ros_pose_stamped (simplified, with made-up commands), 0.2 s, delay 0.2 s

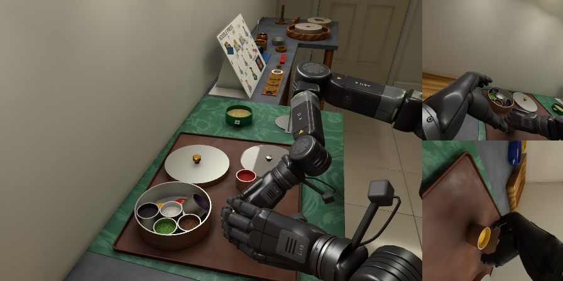R 526 -73 66, 53 -44 -72, 49 86 -17, 45, tips 15 5 124, 14 87 126, 6 43 71, -10 41 62, -22 40 56. L 500 122 260, 13 -86 -50, -97 0 -24, 96, tips 15 12 123, 21 -106 124, 4 -106 125, -13 -107 122, -28 -104 102. Camera 565 547 676, 4 -84 -54, -100 -5 -1
right_pose: {position: {x: 0.5256, y: -0.0734, z: 0.0656}, orientation: {x: 0.208, y: 0.905, z: -0.168, w: 0.332}}
right_gripper: {position: 0.0450}
right_thumb: {thumb_x: 0.0146, thumb_y: 0.0053, thumb_z: 0.1244}
right_index: {index_x: 0.0145, index_y: 0.0875, index_z: 0.1255}
right_middle: {middle_x: 0.0062, middle_y: 0.0431, middle_z: 0.0708}
right_ring: {ring_x: -0.0102, ring_y: 0.0410, ring_z: 0.0621}
right_little: {little_x: -0.0219, little_y: 0.0397, little_z: 0.0563}
left_pose: {position: {x: 0.5004, y: 0.1219, z: 0.2603}, orientation: {x: 0.569, y: -0.653, z: 0.421, w: 0.269}}
left_gripper: {position: 0.0960}
left_thumb: {thumb_x: 0.0150, thumb_y: 0.0120, thumb_z: 0.1231}
left_index: {index_x: 0.0211, index_y: -0.1056, index_z: 0.1242}
left_middle: {middle_x: 0.0040, middle_y: -0.1062, middle_z: 0.1253}
left_ring: {ring_x: -0.0126, ring_y: -0.1069, ring_z: 0.1215}
left_little: {little_x: -0.0281, little_y: -0.1044, little_z: 0.1022}

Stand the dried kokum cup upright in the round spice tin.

right_pose: {position: {x: 0.5452, y: -0.0808, z: 0.0983}, orientation: {x: 0.090, y: 0.943, z: -0.114, w: 0.299}}
right_gripper: {position: 0.0442}
right_thumb: {thumb_x: 0.0146, thumb_y: 0.0060, thumb_z: 0.1244}
right_index: {index_x: 0.0145, index_y: 0.0877, index_z: 0.1255}
right_middle: {middle_x: 0.0062, middle_y: 0.0434, middle_z: 0.0738}
right_ring: {ring_x: -0.0102, ring_y: 0.0408, ring_z: 0.0652}
right_little: {little_x: -0.0211, little_y: 0.0390, little_z: 0.0592}
left_pose: {position: {x: 0.5004, y: 0.1218, z: 0.2602}, orientation: {x: 0.569, y: -0.654, z: 0.421, w: 0.268}}
